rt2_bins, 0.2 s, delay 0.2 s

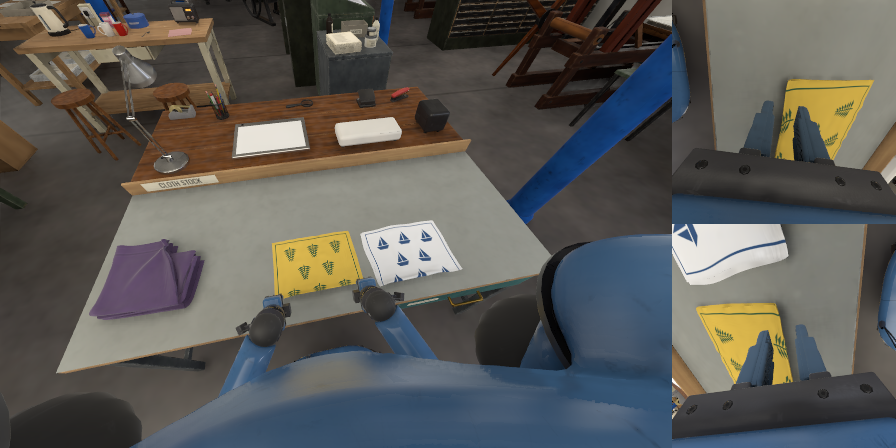R 346 -154 876, 52 0 -86, -86 0 -52, 29. L 346 131 877, 52 0 -86, 86 0 52, 26. Base. Head -11 55. Camera 101 -14 1651, 56 -11 -82, -20 -98 0

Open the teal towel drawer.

0 129 128 135 129 131 128 177 129 128 135 129 131 128 176 128 128 128 128 128
